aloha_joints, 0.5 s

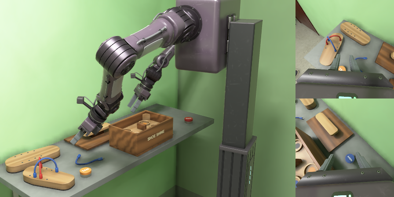R joints 77 54 -124 102 -11 -14 -98, 491 -168 112, 42 38 -82, 68 -74 1, 69. L joints 41 80 -92 119 3 -52 -77, 434 348 151, 63 21 -75, 32 -95 0, 29. Torso joints 890. Base. Camera -423 1340 729, 45 -84 -31, -88 -48 0
[0.707, 1.388, -1.610, 2.077, 0.053, -0.906, -1.348, 0.26, 1.341, 0.942, -2.167, 1.772, -0.190, -0.243, -1.717, 0.63, 0.890, 0.000, 0.000, 0.000]

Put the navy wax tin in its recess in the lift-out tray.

[0.708, 1.393, -1.609, 2.083, 0.052, -0.907, -1.347, 0.26, 1.204, 0.838, -2.149, 1.506, -0.117, -0.050, -1.839, 0.63, 0.889, 0.000, 0.000, 0.000]
